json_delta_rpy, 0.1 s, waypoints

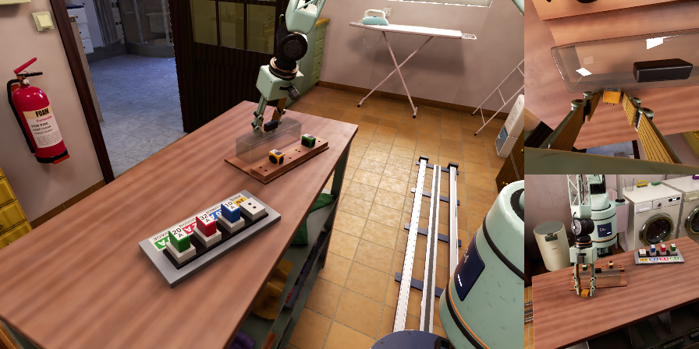R 799 -324 875, 30 -18 -94, 51 86 0, 59. Base. Camera 346 619 1365, 36 -75 -56, -89 -46 3

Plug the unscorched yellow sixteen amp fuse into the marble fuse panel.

{"arm": {"position": {"x": 0.2, "y": -0.6, "z": -2.0}, "rotation": {"roll": 0.4, "pitch": 0.5, "yaw": -0.1}}, "base": {"forward": 0.0, "left": -0.5, "turn_left": 0.0}}
